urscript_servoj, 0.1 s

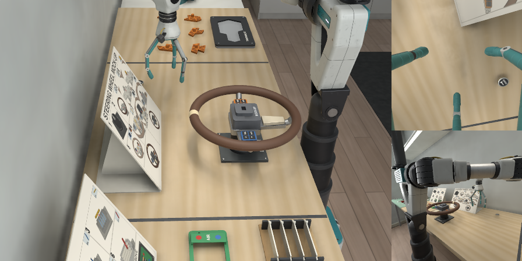R joints 89 51 -87 97 -91 92 -86, 518 -206 127, -1 1 -100, 67 -75 -1, 113, tips 0 -63 199, 54 31 199, -54 32 200. Torso joints 382. Base. Camera 568 1324 957, -8 -81 -58, -100 8 2
servoj([1.5519, 0.8910, -1.5166, 1.6879, -1.5881, 1.5998, -1.5042])
rq_move(91)
set_thumb([0.000, -0.063, 0.199])
set_index([0.054, 0.031, 0.199])
set_middle([-0.054, 0.032, 0.200])
set_torso([0.382])
set_base([0.000, 0.000, 0.0000])

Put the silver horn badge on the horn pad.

servoj([1.5141, 0.9169, -1.5182, 1.4945, -1.6218, 1.5530, -1.4225])
rq_move(92)
set_middle([-0.054, 0.031, 0.200])
set_base([0.000, 0.000, -0.0002])
